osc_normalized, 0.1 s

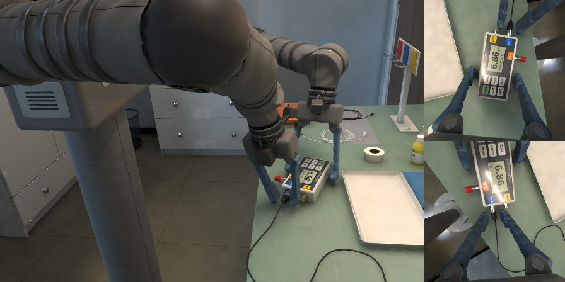R 445 -31 31, 18 12 -98, 95 -29 14, 30. L 502 86 29, -10 -33 -94, -95 30 0, 94. Camera 490 -672 489, -26 86 -44, 96 25 -9

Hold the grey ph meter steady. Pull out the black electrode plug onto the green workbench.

[0.000, 0.000, 0.000, 0.000, 0.000, 0.000, 0.52, 0.000, 0.000, 0.000, 0.000, 0.000, 0.000, -0.51]
